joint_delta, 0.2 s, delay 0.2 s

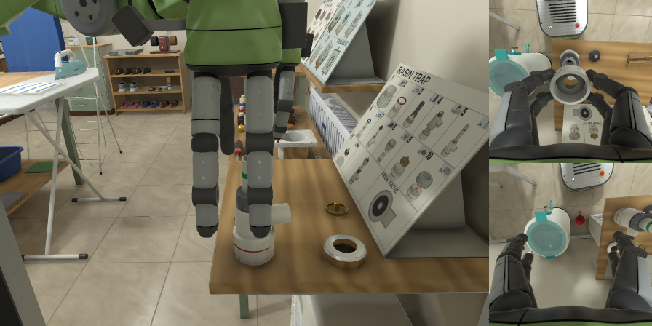R joints -2 -51 87 82 105 164 25, 364 -187 265, 0 0 -100, 14 99 0, 126, tips 18 -74 147, 18 74 147, -18 74 147, -18 -74 147. L joints -24 -20 80 50 107 165 35, 415 35 238, -14 2 -99, 9 100 1, 43, tips 19 29 145, 18 -30 146, -18 -28 145, -18 27 145. Torso joints 838. Base. Camera 348 -464 394, 6 91 -40, 100 -8 -3

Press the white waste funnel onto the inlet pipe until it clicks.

R500503492505503498502500 L498504492495529475530485t500469487i501545478m501541480r501459480 T502 B500500500
